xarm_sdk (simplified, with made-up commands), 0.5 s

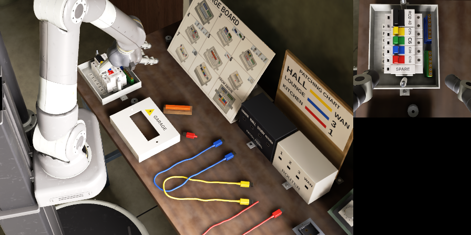R 268 393 121, -12 39 -91, 95 31 0, 96, tips 0 -60 176, 30 124 157, 0 59 178, -30 123 159. Camera 188 -936 1521, 13 60 -79, 98 -20 0
arm.set_servo_cartesian([268.0, 393.1, 120.9, 179.8, -23.8, 107.9])
arm.set_gripper_position(536)
arm.move_thumb(0.0, -60.1, 176.0)
arm.move_index(30.3, 124.5, 156.8)
arm.move_middle(0.0, 59.2, 178.2)
arm.move_ring(-30.3, 122.6, 158.9)

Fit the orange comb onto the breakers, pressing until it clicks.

arm.set_servo_cartesian([386.4, 317.3, 124.5, 180.1, -9.6, 88.1])
arm.set_gripper_position(624)
arm.move_thumb(0.0, -69.1, 175.9)
arm.move_index(30.3, 124.1, 156.7)
arm.move_middle(0.0, 66.3, 177.9)
arm.move_ring(-30.3, 125.3, 156.3)
